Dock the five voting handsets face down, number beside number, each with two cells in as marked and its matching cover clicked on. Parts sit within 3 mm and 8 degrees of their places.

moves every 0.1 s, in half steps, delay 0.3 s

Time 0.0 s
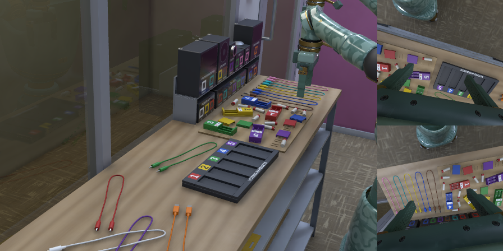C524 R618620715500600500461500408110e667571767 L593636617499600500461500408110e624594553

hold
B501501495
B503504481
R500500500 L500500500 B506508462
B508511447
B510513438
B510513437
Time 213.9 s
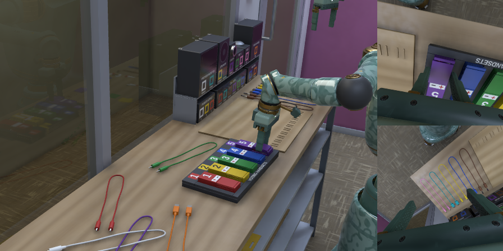C524 R642620767500600500423500436110e711575784 L564685615497600502452500412041e607614557

hold
hold
L500508500
L500514500
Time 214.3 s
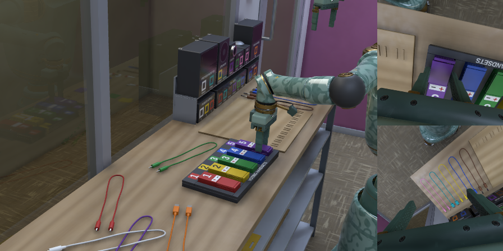C524 R642620767500600500423500436110e711575784 L564686615500600500452500412041e606614558

L501520499
L501524499
hold
L501522501
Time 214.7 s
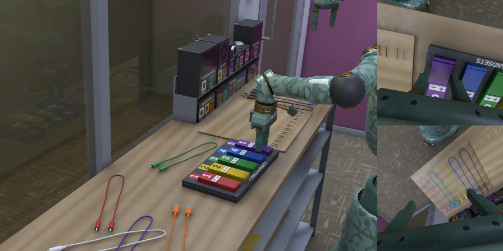C524 R643620767500600500423499436110e711575784 L563686614499600500452500412042e606614558

hold
hold
L503510503
L503500503501500499512
L503498503
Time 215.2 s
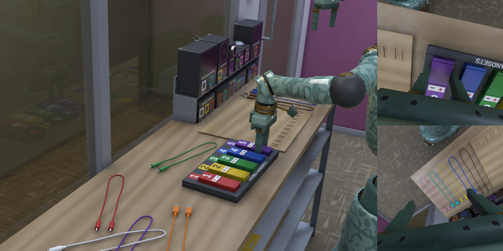C524 R643620767500600500423499436110e711575784 L563686614499600499452499412041e606614558

hold
hold
hold
hold
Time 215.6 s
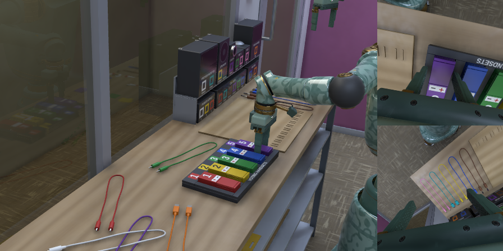C524 R642620767500600500423500436110e711575784 L564686615500600500452500413054e606614558

hold
hold
L500480500
L501462499
L513450493
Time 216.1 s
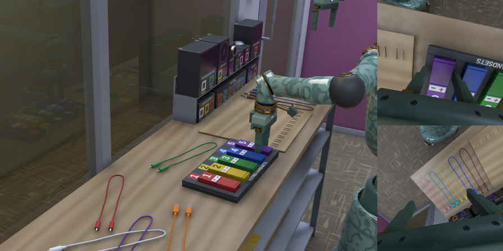C524 R642620767500600500423500436110e711575784 L564686614500600500452500412054e606614558

L527446487
L547428479e548500472
L559412472500500500526e559498472
L554418475e551494478
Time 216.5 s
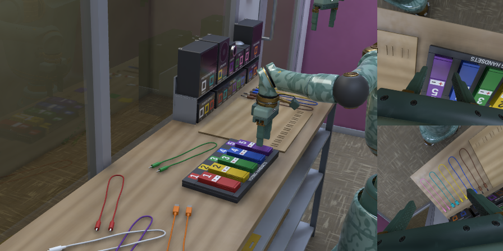C524 R642620767500600500423500436110e711575784 L566677613500600500452500412054e610613555

L538442482e534494486
L518466493
hold
L501498499
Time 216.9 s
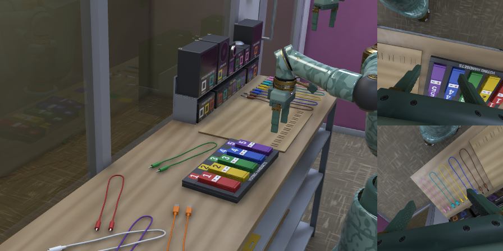C524 R642619767500600500423500436110e711575784 L576661608499600500452500412080e621612550

hold
hold
hold
hold
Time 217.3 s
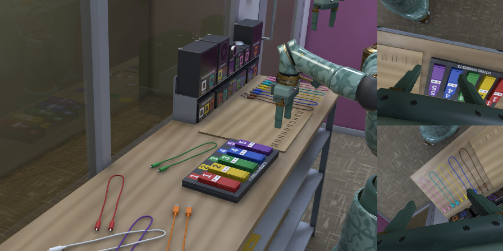C524 R642620767500600500423500436110e711575784 L577660608500600500452500412080e621612550

hold
hold
hold
hold
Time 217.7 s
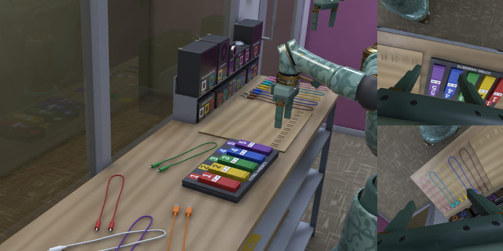C524 R642620767500600500423500436110e711575784 L577660608500600500452500412080e621612550

hold
hold
hold
hold
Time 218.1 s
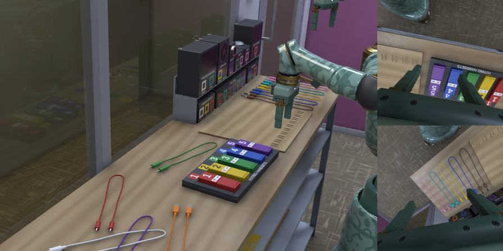C524 R642620767500600500423500436110e711575784 L577660608500600500452500412080e621612550

done
